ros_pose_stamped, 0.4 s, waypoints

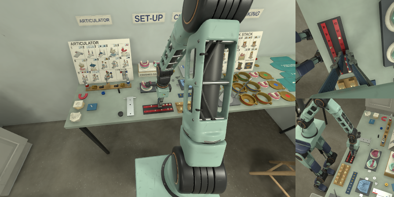R 441 -2 30, 0 0 -100, 100 0 0, 10. Base. Camera -5 127 674, 61 -7 -79, -11 -99 0
pose: {position: {x: 0.4413, y: -0.0019, z: 0.0297}, orientation: {x: 0.708, y: 0.706, z: 0.002, w: 0.001}}
gripper: {position: 0.0098}
base: {forward: 0.0000, left: 0.0000, turn_left: 0.000}

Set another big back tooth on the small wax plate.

pose: {position: {x: 0.4413, y: -0.0019, z: 0.0342}, orientation: {x: 0.711, y: 0.703, z: 0.002, w: 0.001}}
gripper: {position: 0.0071}
base: {forward: -0.0001, left: -0.0002, turn_left: 0.000}
